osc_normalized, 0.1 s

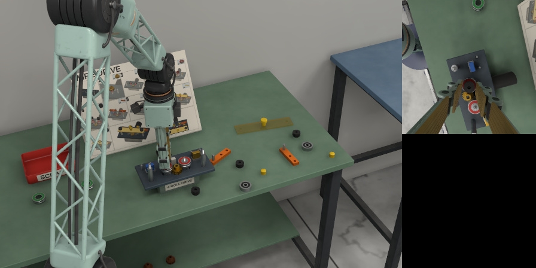R 471 -352 121, 0 0 -100, 92 -39 0, 36. Base. Camera -893 1 1298, 75 -26 -61, -36 -93 -4

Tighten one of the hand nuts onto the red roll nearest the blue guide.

[0.000, 0.000, 0.000, 0.000, 0.000, 0.249, 0.59, 0.000, 0.000, 0.000]
